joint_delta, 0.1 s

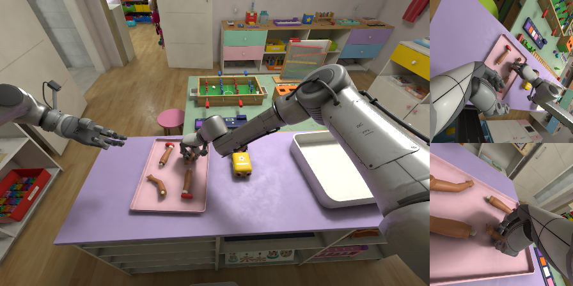R joints 87 26 -119 86 42 -13 60, 658 71 764, 5 -3 -100, 46 89 0, 15, tips 17 37 133, 25 68 135, 6 68 134, -11 46 61. L joints 31 74 -24 108 121 -71 93, 556 277 997, -25 -96 -13, -40 -2 92, 41, tips 14 -22 134, 25 -79 135, 7 -79 135, -11 -44 71. Torso joints 690. Base. Head -3 46. Camera 136 -2 1389, 69 -4 -72, -5 -100 0

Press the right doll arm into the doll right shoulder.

R513522509525500506499486t500510497i499494499m500495498r500500500 L499464490487485530502499t500500500i500500500m500500500r500500500 B500500500
